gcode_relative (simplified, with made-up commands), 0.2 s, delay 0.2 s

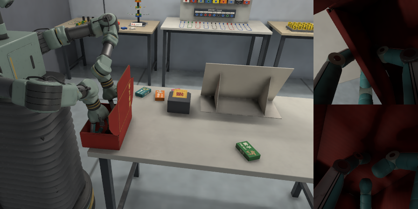R 448 -26 797, 21 15 -97, -98 -2 -21, 9, tips 0 0 146, 16 9 108, -16 9 109. L 464 133 816, 29 5 -96, 5 -100 -4, 2, tips 0 16 143, 4 -3 146, -5 -3 148. Base. Camera 808 -880 1469, -12 86 -50, 99 15 1

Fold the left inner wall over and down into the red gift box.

T1 G91 G1 X0.0 Y0.0 Z0.0 A0.0 B0.0 C0.0 S16.7
T2 G91 G1 X-0.7 Y0.3 Z-4.1 A0.2 B0.1 C0.4 S37.1
T2 M100 (thumb) 0.0 -1.3 -0.3
